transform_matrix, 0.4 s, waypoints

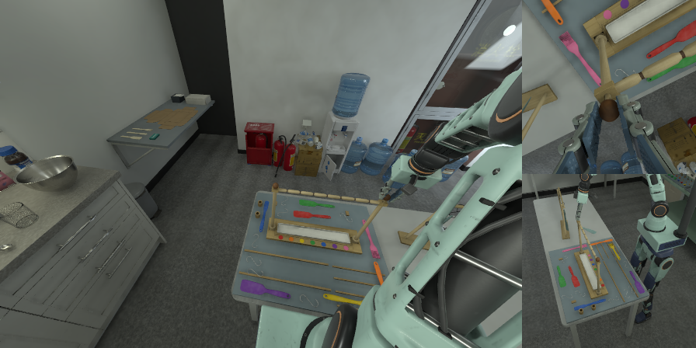R 489 -234 1117, 25 -7 -97, 26 97 0, 22. Base. Camera 1 150 1599, 73 13 -67, 17 -98 0
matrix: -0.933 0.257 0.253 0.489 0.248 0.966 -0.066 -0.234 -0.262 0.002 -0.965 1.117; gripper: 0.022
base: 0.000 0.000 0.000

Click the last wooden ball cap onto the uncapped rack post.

matrix: -0.935 0.252 0.250 0.488 0.242 0.968 -0.067 -0.234 -0.259 -0.002 -0.966 1.103; gripper: 0.000
